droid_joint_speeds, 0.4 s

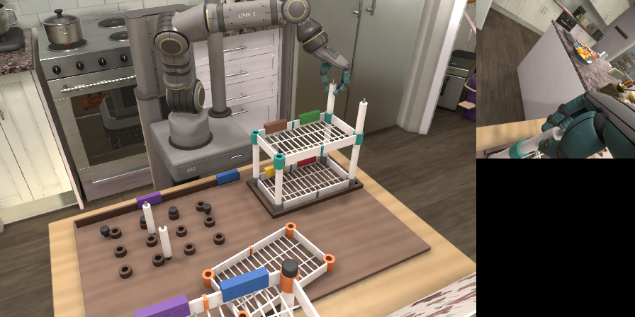R joints 38 29 99 88 -43 62 24, 422 281 240, 0 -1 -100, 79 61 -1, 8, tips 13 26 104, 22 46 105, 6 48 105. Torso joints 474. Base. Camera 1136 -308 663, -75 33 -57, 43 90 -3

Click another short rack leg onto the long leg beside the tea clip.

[0.01, 0.00, -0.02, 0.07, -0.01, -0.07, 0.02, 1.00, 0.000, 0.000, 0.000, 0.000, 0.000, 0.000, 0.000, 0.000, 0.000, -0.001, 0.000, 0.000, 0.000]
